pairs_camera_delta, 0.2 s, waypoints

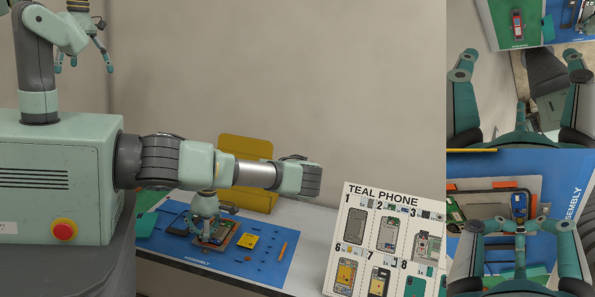R -60 270 1162, -8 94 33, -79 15 -60, 15, tips 0 -15 132, 13 8 133, -14 7 132. L -410 -237 1094, -8 94 33, 99 5 9, 142, tips 0 82 147, 71 -41 147, -71 -41 147. Base. Camera 666, 7 -94 -33

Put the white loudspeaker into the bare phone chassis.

R: position x=+0 y=+4 z=+1 rotation rx=+0.0 ry=+0.5 rz=+0.2 grip=-14 thumb thumb_x=+0 thumb_y=+2 thumb_z=-1 index index_x=-3 index_y=-3 index_z=-2 middle middle_x=+4 middle_y=-1 middle_z=-2 | L: position x=+0 y=+0 z=+0 | base forward=+0 left=+0 turn_left=+0.0
